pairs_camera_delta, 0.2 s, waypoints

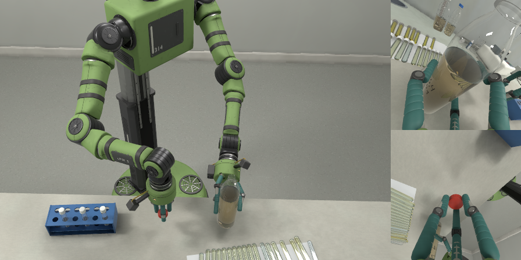R -98 249 1137, -2 71 70, -92 -29 27, 30. L 87 233 1131, -13 81 -58, -50 -55 -66, 80. Camera 1962, 2 -71 -70

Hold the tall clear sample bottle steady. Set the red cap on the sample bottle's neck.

R: position x=+28 y=-48 z=-39 rotation rx=+0.7 ry=-8.6 rz=-8.4 grip=-6 | L: position x=+0 y=+1 z=+1 rotation rx=+0.1 ry=-0.1 rz=+0.1 grip=-5
